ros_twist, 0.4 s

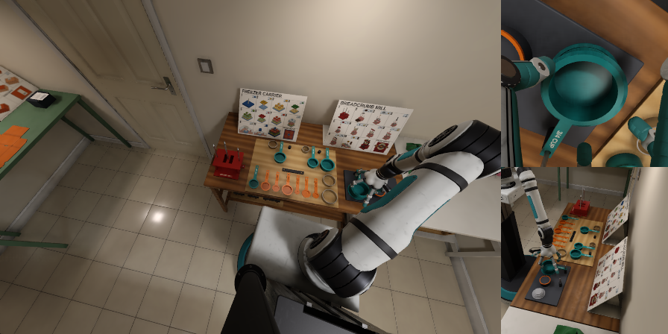R 526 -288 89, 0 0 -100, 31 95 0, 100, tips 0 -58 147, 112 -36 130, 34 47 146, -34 47 147, -112 -36 130. Base. Camera 4 204 964, 45 15 -88, 31 -95 0

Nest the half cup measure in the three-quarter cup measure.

twist: {linear: {x: 0.096, y: 0.158, z: 0.022}, angular: {x: 0.00, y: 0.00, z: 0.27}}
gripper: {position: 0.100}
thumb: {thumb_x: 0.000, thumb_y: 0.000, thumb_z: 0.000}
index: {index_x: 0.000, index_y: 0.000, index_z: 0.000}
middle: {middle_x: 0.000, middle_y: 0.000, middle_z: 0.000}
ring: {ring_x: 0.000, ring_y: 0.000, ring_z: 0.000}
little: {little_x: 0.000, little_y: 0.000, little_z: 0.000}
cmd_vel: {linear: {x: 0.000, y: 0.000}, angular: {z: 0.000}}
